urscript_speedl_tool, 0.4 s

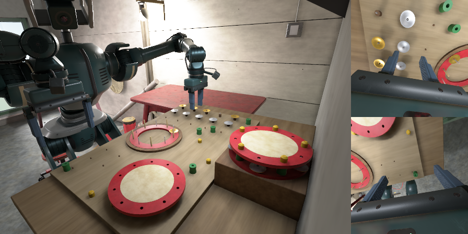R -284 213 432, 0 100 0, -64 0 -77, 110. L 77 287 791, -1 100 -1, -64 -1 -77, 50. Base. Camera 376, -2 40 92, 100 5 0

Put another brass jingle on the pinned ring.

speedl(in_tool([0.000, 0.000, 0.000, 0.00, 0.00, 0.00]), a=5) # right
rq_move(0) # right
speedl(in_tool([0.005, -0.190, 0.002, 0.02, 0.00, 0.00]), a=5) # left
rq_move(140) # left
set_base([0.000, 0.000, 0.000])
